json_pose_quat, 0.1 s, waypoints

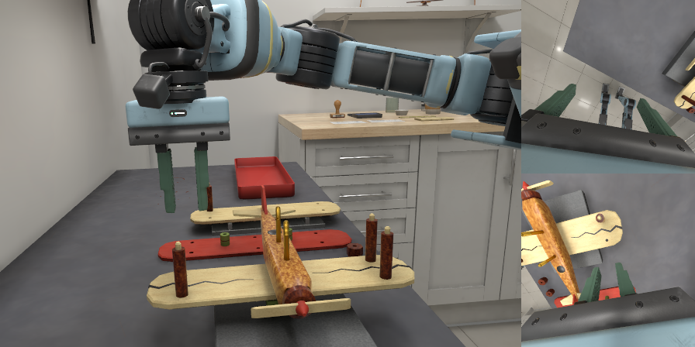R 626 -226 147, -1 0 -100, 97 -24 -1, 27. L 445 169 202, 0 0 -100, 0 -100 0, 110. Base. Camera 713 254 288, -35 -91 -22, -93 36 -3
{"right": {"position": [0.626, -0.226, 0.147], "rotation": [0.003, -0.788, -0.616, 0.001], "gripper": 0.027}, "left": {"position": [0.445, 0.169, 0.202], "rotation": [0.000, 1.000, 0.001, 0.000], "gripper": 0.110}, "base": [0.000, 0.000, 0.000]}

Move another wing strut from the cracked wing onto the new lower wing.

{"right": {"position": [0.648, -0.161, 0.154], "rotation": [-0.003, -0.790, -0.613, -0.001]}}
